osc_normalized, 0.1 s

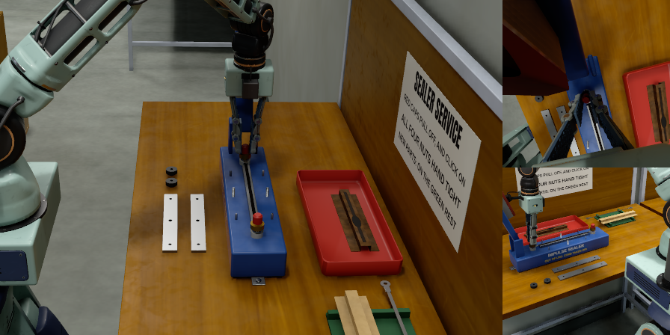R 462 346 111, 0 6 -100, 100 0 0, 17. Base. Camera 324 -1057 806, 9 88 -47, 100 -9 4

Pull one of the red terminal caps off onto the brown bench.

[0.000, 0.000, 0.031, 0.000, 0.000, 0.000, 0.99, 0.000, 0.000, 0.000]
